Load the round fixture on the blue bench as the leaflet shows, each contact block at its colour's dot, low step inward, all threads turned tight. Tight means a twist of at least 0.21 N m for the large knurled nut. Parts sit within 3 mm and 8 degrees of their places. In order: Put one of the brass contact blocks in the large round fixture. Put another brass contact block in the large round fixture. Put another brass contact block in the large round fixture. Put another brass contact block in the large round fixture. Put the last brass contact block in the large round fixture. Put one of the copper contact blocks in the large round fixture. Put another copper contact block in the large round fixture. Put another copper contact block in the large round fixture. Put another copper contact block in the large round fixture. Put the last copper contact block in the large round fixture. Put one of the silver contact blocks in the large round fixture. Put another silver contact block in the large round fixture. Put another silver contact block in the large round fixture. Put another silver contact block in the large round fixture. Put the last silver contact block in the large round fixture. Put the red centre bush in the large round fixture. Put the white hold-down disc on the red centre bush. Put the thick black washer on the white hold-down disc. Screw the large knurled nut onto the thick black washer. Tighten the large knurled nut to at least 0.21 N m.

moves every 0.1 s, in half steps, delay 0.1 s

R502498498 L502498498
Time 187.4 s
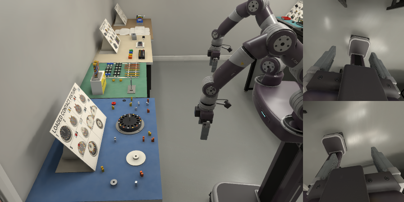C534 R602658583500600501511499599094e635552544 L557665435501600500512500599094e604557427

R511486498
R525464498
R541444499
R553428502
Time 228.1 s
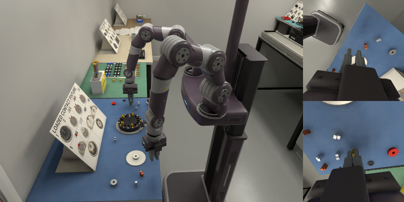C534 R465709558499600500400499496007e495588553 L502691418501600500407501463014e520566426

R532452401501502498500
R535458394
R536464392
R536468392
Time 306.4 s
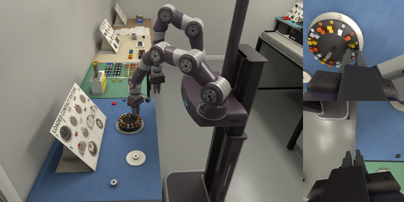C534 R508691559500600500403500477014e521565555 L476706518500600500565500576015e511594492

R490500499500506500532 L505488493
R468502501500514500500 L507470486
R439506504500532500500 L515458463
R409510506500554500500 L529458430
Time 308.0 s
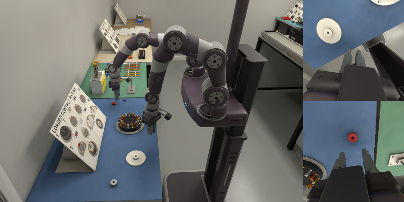C534 R439706565501600500499500600046e489601556 L500690458500600501565500576014e522566455

R483522500501510504500 L503500497
hold
hold
R503498499
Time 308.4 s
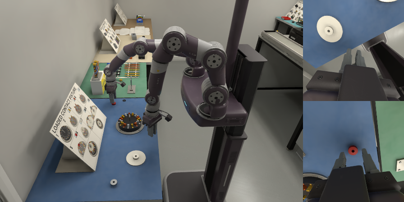C534 R433711566500600500511500599046e487609556 L501691457500600500565500576014e522567454

R502500501500500500500
hold
hold
R503496499
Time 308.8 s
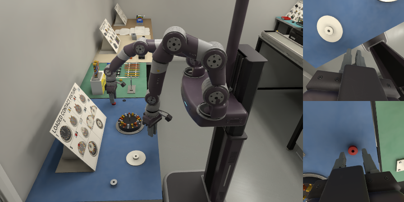C534 R433711566500600500511500599046e487610556 L501691457500600500565500576014e522567454

hold
R501494496
hold
hold
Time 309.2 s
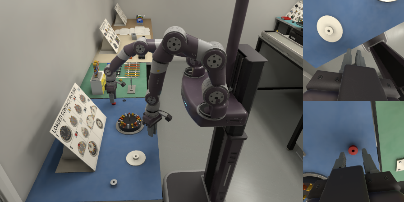C534 R433711566500600500511500599046e487609556 L501691457500600500565500576014e522567454

R503498499
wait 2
R503508499
R503522499
R503526499
R501522498
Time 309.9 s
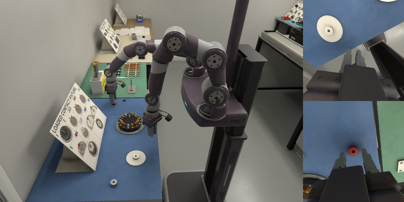C534 R434713566500600500511500599046e486611556 L501691457500600500565500576014e522567454

R503516499
R502510501
hold
hold
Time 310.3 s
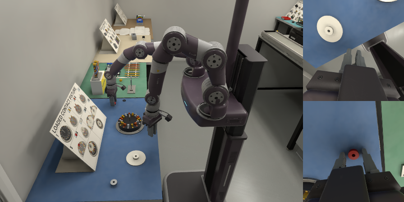C534 R433717566500600500511500599046e486615556 L501691457500600500565500576014e522567454

R503498499500500500460
R503498499500500500460
R501498498500500500471
Re504508499 Le496500499
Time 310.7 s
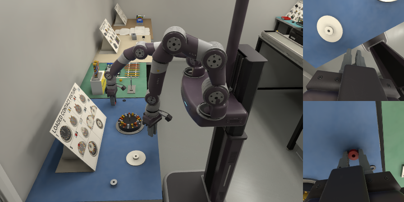C534 R433718566500600500511500599028e486615556 L501691457500600500565500576014e522567454

R503496499
hold
hold
hold
